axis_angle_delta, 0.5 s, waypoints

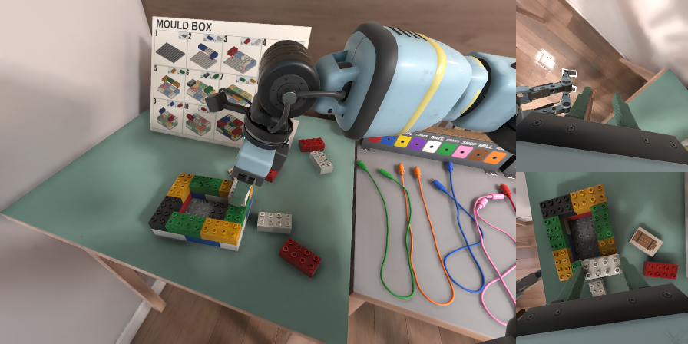R 497 -41 73, 11 29 -95, 92 -39 -1, 63. L 378 400 151, 0 0 -100, 100 -5 0, 41. Base. Head -11 44. Camera 222 -16 375, 70 -14 -70, -20 -98 0

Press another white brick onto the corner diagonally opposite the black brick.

right position: 0.0 0.0 -0.7; gripper: 5.3
left position: 0.0 0.0 0.0; rotation: 0.89 0.41 0.22 0.3
base: 0.0 0.0 0.0
